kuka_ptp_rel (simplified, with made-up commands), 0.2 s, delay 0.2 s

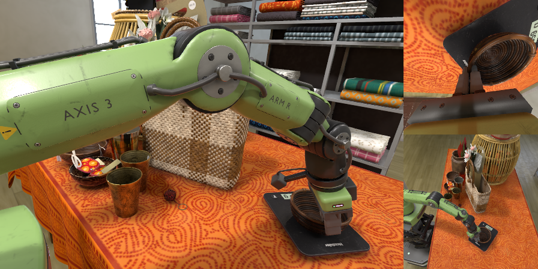R joints 6 67 -2 55 3 36 30, 640 -97 65, 35 -12 -93, 61 79 12, 7. Torso joints 174. Camera 180 -266 405, 52 78 -35, 84 -54 6

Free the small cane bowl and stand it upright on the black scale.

PTP_REL {A1 0.00, A2 -0.04, A3 0.00, A4 0.07, A5 0.00, A6 -0.03, A7 0.00}
GRIP(0.0)
